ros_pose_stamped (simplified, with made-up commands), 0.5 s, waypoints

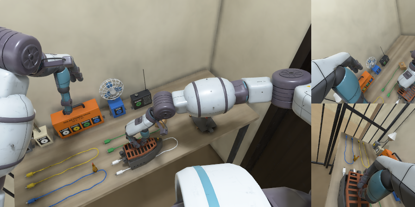R 502 342 126, 0 1 -100, 10 100 1, 0, tips 21 46 153, 33 64 154, 8 67 154. L 468 507 495, 0 0 -100, -100 0 0, 119, tips 21 14 152, 30 -130 154, 6 -130 154. Camera -22 262 927, 69 -1 -73, -8 -100 -6
right_pose: {position: {x: 0.5019, y: 0.3424, z: 0.1263}, orientation: {x: 0.049, y: 0.999, z: 0.005, w: 0.001}}
right_gripper: {position: 0.0000}
right_thumb: {thumb_x: 0.0213, thumb_y: 0.0463, thumb_z: 0.1531}
right_index: {index_x: 0.0333, index_y: 0.0640, index_z: 0.1543}
right_middle: {middle_x: 0.0082, middle_y: 0.0674, middle_z: 0.1543}
left_pose: {position: {x: 0.4682, y: 0.5069, z: 0.4955}, orientation: {x: 0.707, y: -0.708, z: -0.001, w: 0.000}}
left_gripper: {position: 0.1190}
left_thumb: {thumb_x: 0.0214, thumb_y: 0.0135, thumb_z: 0.1519}
left_index: {index_x: 0.0299, index_y: -0.1296, index_z: 0.1536}
left_middle: {middle_x: 0.0058, middle_y: -0.1301, middle_z: 0.1545}

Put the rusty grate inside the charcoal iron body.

right_pose: {position: {x: 0.5069, y: 0.3421, z: 0.1013}, orientation: {x: 0.005, y: 1.000, z: 0.005, w: 0.001}}
right_thumb: {thumb_x: 0.0225, thumb_y: 0.0545, thumb_z: 0.1499}
right_index: {index_x: 0.0327, index_y: 0.0600, index_z: 0.1528}
right_middle: {middle_x: 0.0081, middle_y: 0.0627, middle_z: 0.1521}
left_pose: {position: {x: 0.4684, y: 0.5062, z: 0.4963}, orientation: {x: 0.707, y: -0.707, z: 0.000, w: 0.000}}
